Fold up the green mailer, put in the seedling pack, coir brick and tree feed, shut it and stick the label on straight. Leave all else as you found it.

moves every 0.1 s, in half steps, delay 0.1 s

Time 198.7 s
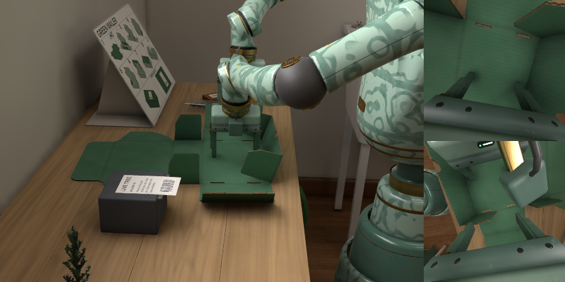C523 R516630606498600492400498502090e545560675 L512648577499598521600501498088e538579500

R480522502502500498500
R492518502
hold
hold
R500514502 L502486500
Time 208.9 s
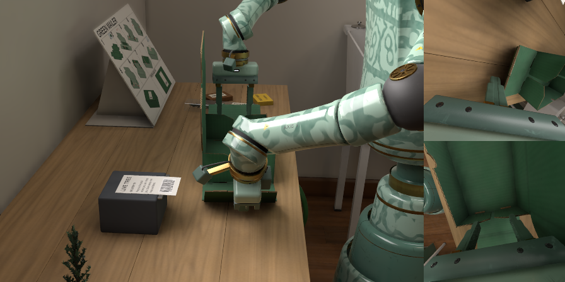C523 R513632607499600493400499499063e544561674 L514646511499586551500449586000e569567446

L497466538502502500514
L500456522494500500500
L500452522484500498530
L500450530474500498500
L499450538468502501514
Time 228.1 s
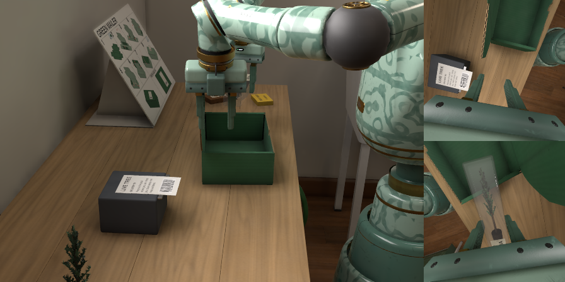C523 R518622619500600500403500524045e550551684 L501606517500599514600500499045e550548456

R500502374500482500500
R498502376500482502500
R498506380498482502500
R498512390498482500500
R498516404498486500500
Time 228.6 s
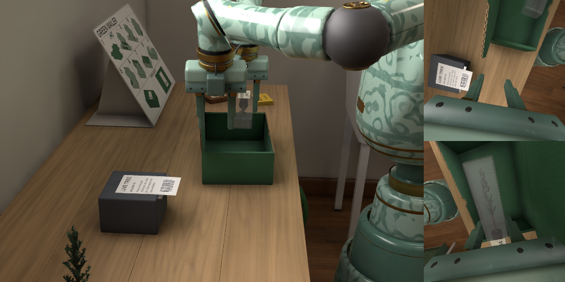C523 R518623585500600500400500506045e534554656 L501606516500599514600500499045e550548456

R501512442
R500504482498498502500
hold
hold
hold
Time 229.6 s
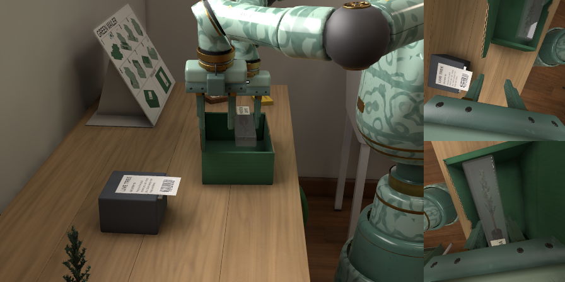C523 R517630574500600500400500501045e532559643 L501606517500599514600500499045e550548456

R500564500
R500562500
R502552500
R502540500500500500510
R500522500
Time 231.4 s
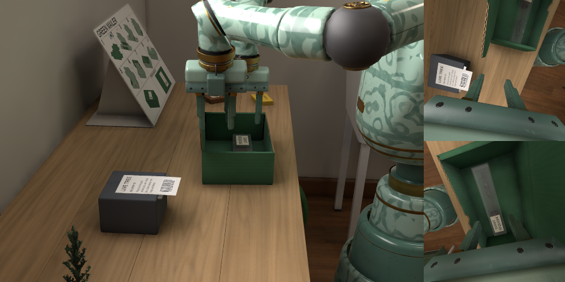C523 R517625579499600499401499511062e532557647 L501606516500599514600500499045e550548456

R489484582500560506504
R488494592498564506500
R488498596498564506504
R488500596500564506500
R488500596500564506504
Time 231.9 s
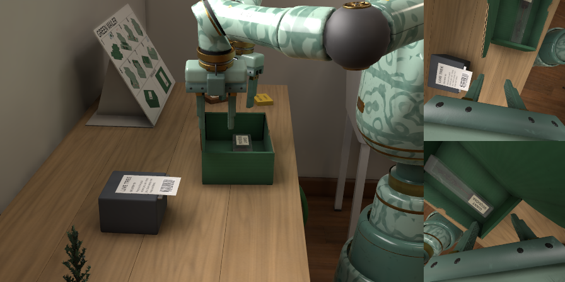C523 R513622603493600500423494563070e538551667 L501606517500599514600500499045e550548456

R488500598498564506500
R488500598498564506505
R488500598500564506500
R488500596500564506504
R488498596498564508500
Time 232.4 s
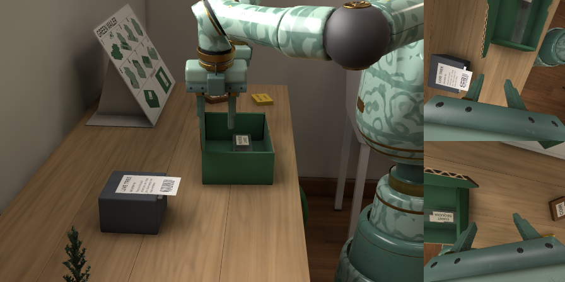C523 R510623631488599505474492596083e551548685 L501606517500599514600500499045e550548456

R490498598498564508504
R490500598500562506500
R488500598500562506504
R488500596500564506500
R490500596498564506505
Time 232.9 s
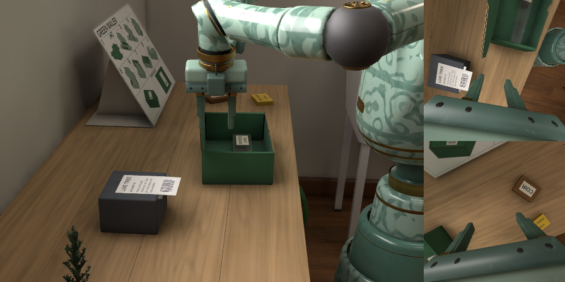C523 R507623658487598511535494593091e564547696 L501606516500599514600500499045e550548456

R490500596498564508500
R490502594500564508504
R491512584500562506500e510496506
R493526570500556506500
R495546550500534504500
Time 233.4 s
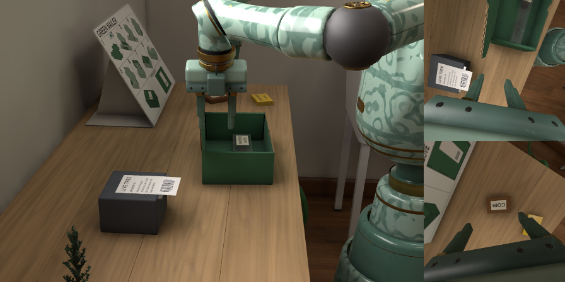C523 R504625683490598517583499556100e572547701 L501606517500599514600500499045e550548456

R499558532
R500538514
hold
hold
hold
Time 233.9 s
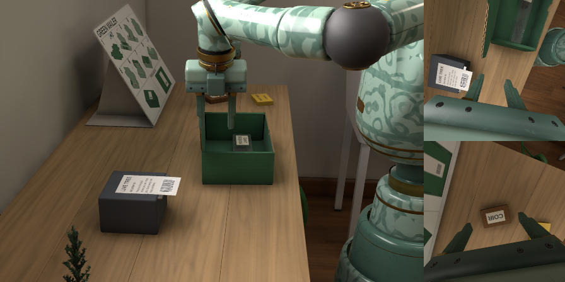C523 R504634689490598518588500548100e571550700 L501606517500599514600500499045e550548456

R502534498500500500497
R504568498500502500500
R502570498
R502550498
R502526498
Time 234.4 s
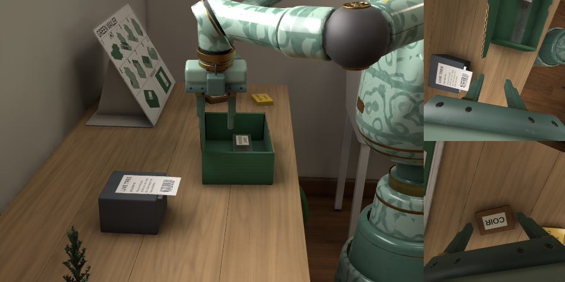C523 R504646688491598518588499547097e568554698 L501606517500599514600500499045e550548456

hold
hold
R500498500500500502497
hold
R502500500500500500497
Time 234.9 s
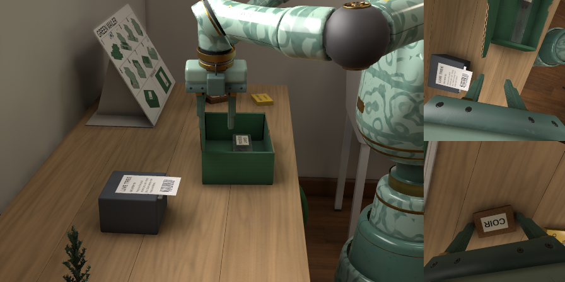C523 R504648688490598518588500547094e567556697 L501606517500599514600500499045e550548456

hold
R500498500500500500497
R500498500
R500498500500500500497
hold
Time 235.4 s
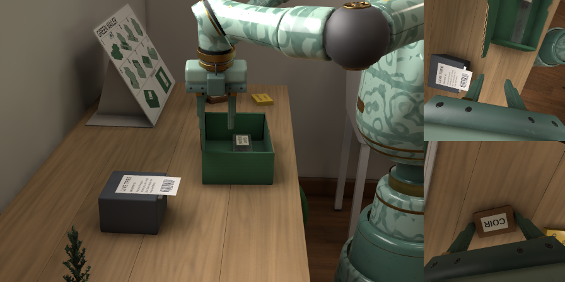C523 R504648688490598518588500547085e567556697 L501606517500599514600500499045e550548456

R502500500500500500497
hold
R502498500500500500497
R500498500
R500498500500500500497
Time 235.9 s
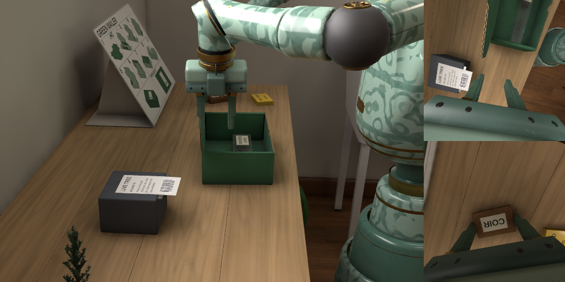C523 R504648688490598518588500547080e567556697 L501606517500599514600500499045e550548456

hold
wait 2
R500456500
R500412498
R504402492e522458518
R508414482500498500500e520462514
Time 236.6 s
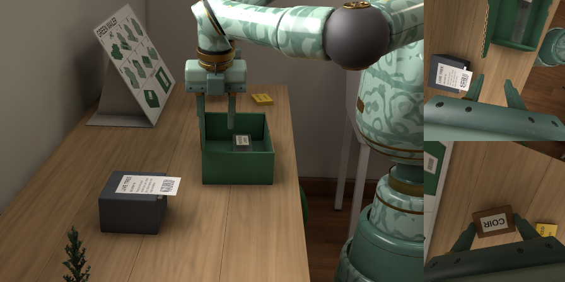C523 R504637688490598518588500547079e570552699 L501606517500599514600500499045e550548456

R513432466500490500500
R517450448500480498500
R523466428500474498500
R529482414500470500500
R530490407500468500500
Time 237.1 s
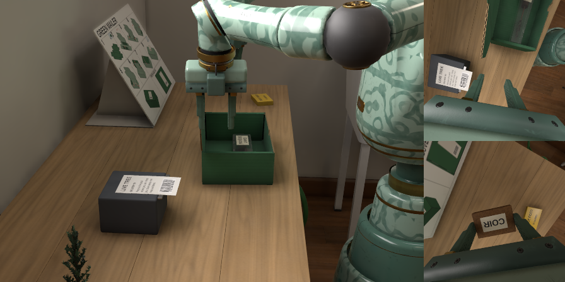C523 R509622674487598517579500561079e573546701 L501606517500599514600500499045e550548456

R532494403500468500500
R532496401500466498500
R528496402500468498500e460494479
R520496402500470500500
R510496400498472500500
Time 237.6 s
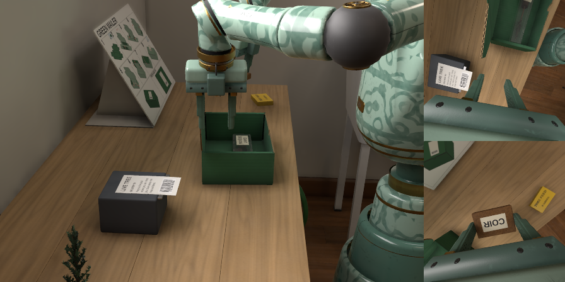C523 R516621647483598512557500582079e566546698 L501606517500599514600500499045e550548456

R500498400498476498500
R490500400500480500500
R484500398500482500500
R482500398498482500500
R482500400498480500500
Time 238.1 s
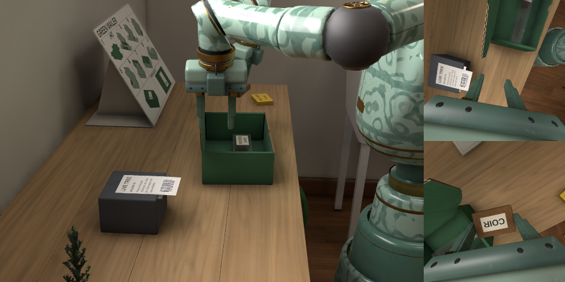C523 R514621619481598509538499592079e548546682 L501606516500599514600500499045e550548456

R482500400500480500500
R482500398500480500500
R482500398498480502500
R480500400498480502500
R480500400498482500500
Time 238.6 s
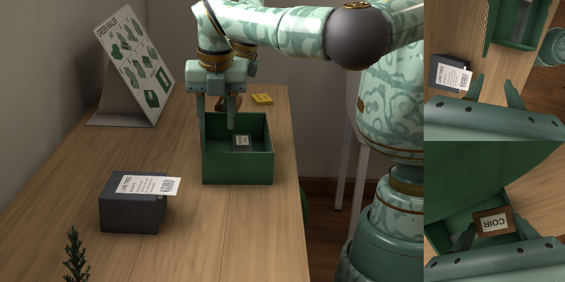C523 R509621591480598505520500598079e534548659 L501606516500599514600500499045e550548456

R482502402498482500500
R482504404500480502500
R483512412500482502500
R487516424498486500500
R491510456498492500500
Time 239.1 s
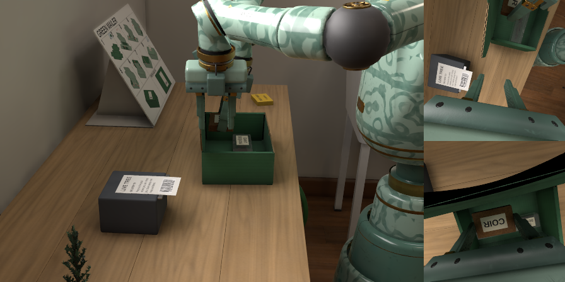C523 R504624565480598501503499600079e530552635 L501606516500599514600500499045e550548456

hold
hold
R500500502498500502500
hold
hold
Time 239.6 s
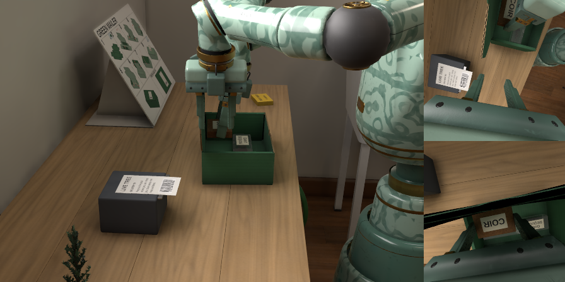C523 R503625561479598500501500600079e530554630 L501606517500599514600500499045e550548456

hold
hold
R500498502
hold
R500498502
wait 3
R500512500
R500528500
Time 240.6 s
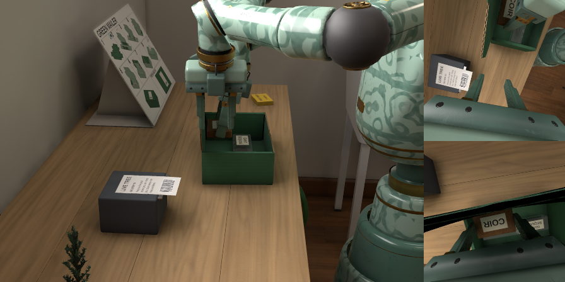C523 R503625562479598500501500600079e530554630 L501606516500599514600500499045e550548456

R502546500
R502560500
R502566498
R500564500
R500554500
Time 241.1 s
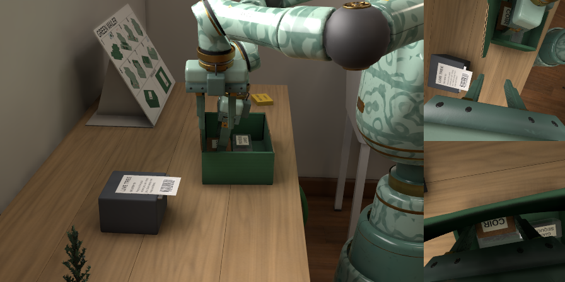C523 R503638562479598500501500600079e532563628 L501606516500599514600500499045e550548456

R502540500500500500509
R502520500
R502506500
hold
hold
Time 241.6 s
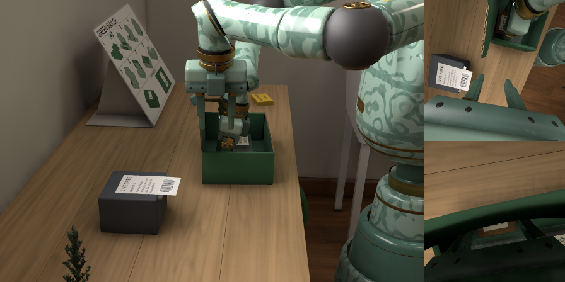C523 R503648562479598500501500600088e534569626 L501606516500599514600500499045e550548456

hold
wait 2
R500456502
R500414502
R504406508
R506416516
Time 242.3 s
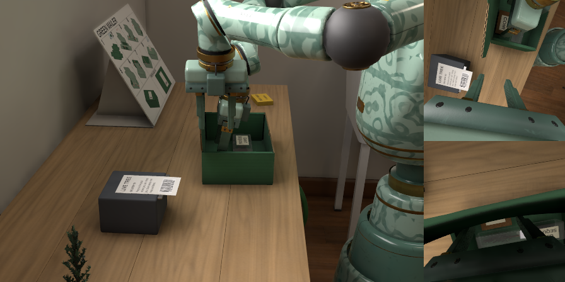C523 R503636562479598500501500600088e532564628 L501606516500599514600500499045e550548456

R509432532
R513450550500498500500
R519470570500496500500
R523486586502496500503
R528496594502494498500
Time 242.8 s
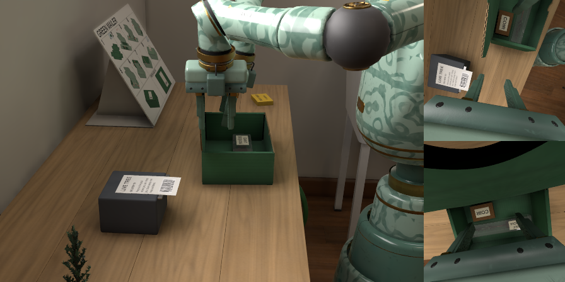C523 R506622575478598499499501600088e531553642 L501606516500599514600500499045e550548456

R528498598500494498500
R528500598500496500500
R528502598502496500500
R528502598502494498500
R528500598500494498500
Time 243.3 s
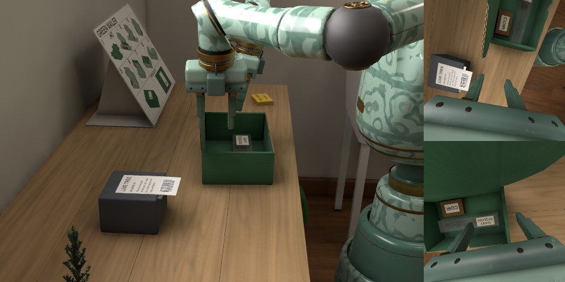C523 R514622601479598499494500600091e539551668 L501606517500599514600500499045e550548456

R530500598500494500500
R528500598502496500500
R528502598502496498500
R528502596500496498500
R528500596500496500500
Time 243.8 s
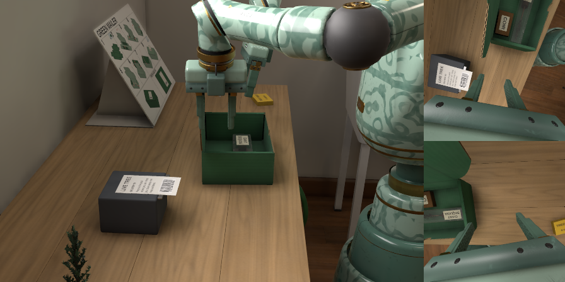C523 R521622628479598497489500599091e558551691 L501606516500599514600500499045e550548456

R526500596502494500503
R526500596502494500500
R526500596500496500500
R528500596500496500500
R528500596500494500500
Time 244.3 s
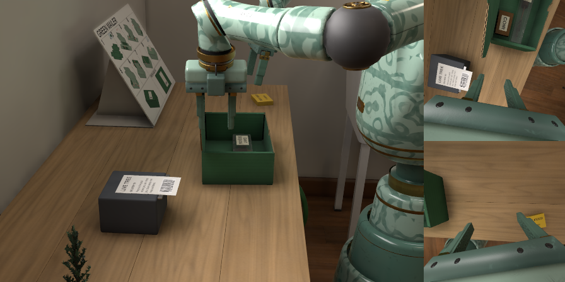C523 R529622655479598496484500599094e585548706 L501606517500599514600500499045e550548456

R526502596
R526504594502496500500
R523514584502494500500
R519526570500494500500
R515546550
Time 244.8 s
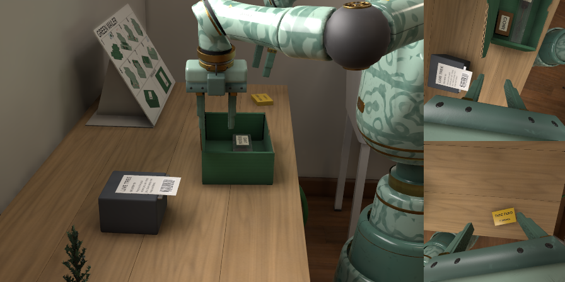C523 R536625679479598495479500598094e607545709 L501606517500599514600500499045e550548456

R509558532
R504540516
hold
hold
R502498500
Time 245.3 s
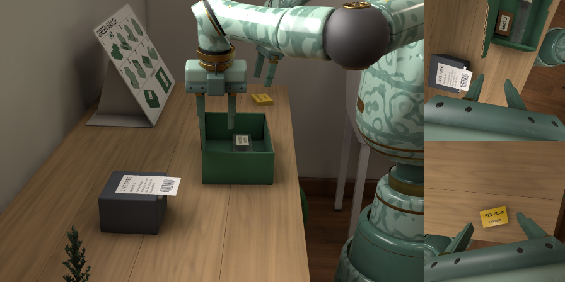C523 R537634686480598495478500598094e608545709 L501606517500599514600500499045e550548456

R502506500500500500497
R502534498500502500500
R504562496
R502564496500502500500
R502552500
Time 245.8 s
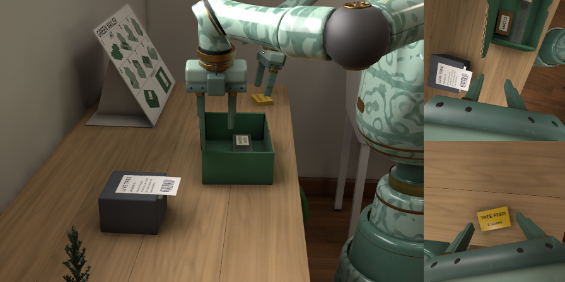C523 R538643685480598495479500598091e604547709 L501606517500599514600500499045e550548456

R502528500
hold
hold
R500498500500500500497
hold
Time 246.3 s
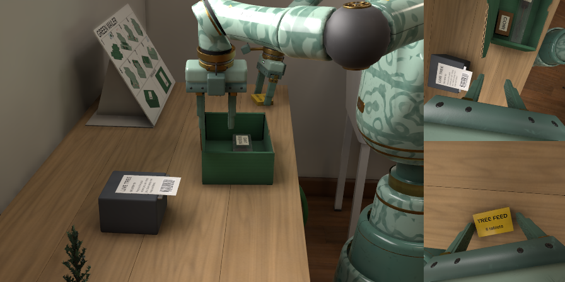C523 R538648685480598495480500598091e600549709 L501606517500599514600500499045e550548456

R500500500500500500497
hold
R502498500500500500497
hold
hold
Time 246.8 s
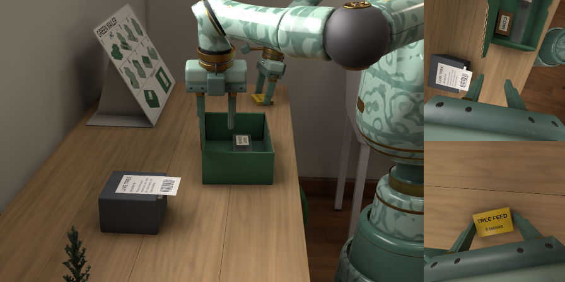C523 R538648685480598495480500598082e600549709 L501606517500599514600500499045e550548456

R500500498500500500497
hold
R500500500500500500497
hold
R502498500500500500497
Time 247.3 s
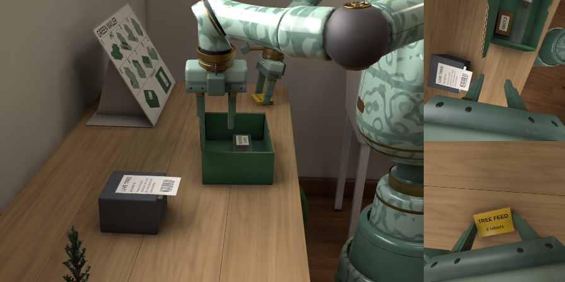C523 R538648685480598495480500598076e600549709 L501606517500599514600500499045e550548456

hold
R500500500502500500497
R500500500
hold
hold
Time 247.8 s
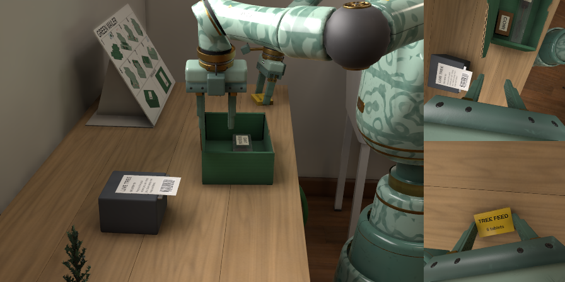C523 R538648685480598496480500598074e600549709 L501606517500599514600500499045e550548456

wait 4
R502458500
R500416498
R498404492
R496414484
R487432468498502500500
